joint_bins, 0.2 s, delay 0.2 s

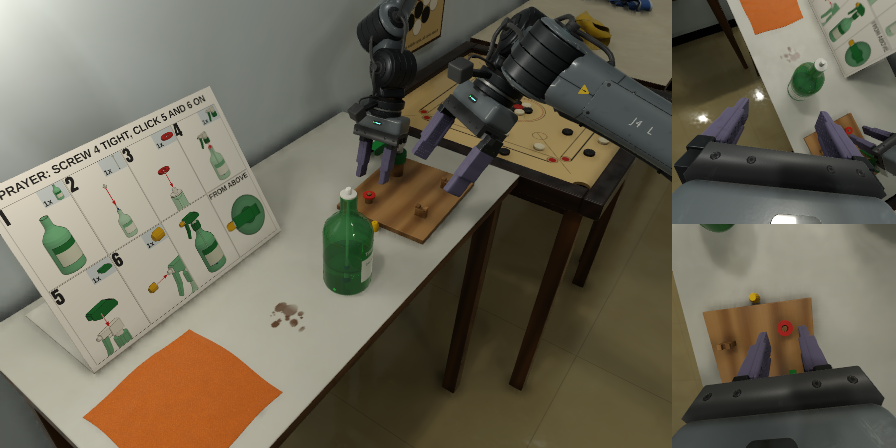R joints 30 45 -72 99 -44 -38 -113, 379 -160 77, 20 21 -96, 73 -68 0, 40. L joints 1 20 -37 128 -66 -99 -66, 354 97 252, 55 7 -83, 14 -99 0, 94. Torso joints 599. Base. Camera 643 749 705, -16 -76 -63, -98 20 0

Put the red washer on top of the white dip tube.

127 121 125 114 137 132 120 110 128 128 128 128 128 128 128 255 128 128 128 128
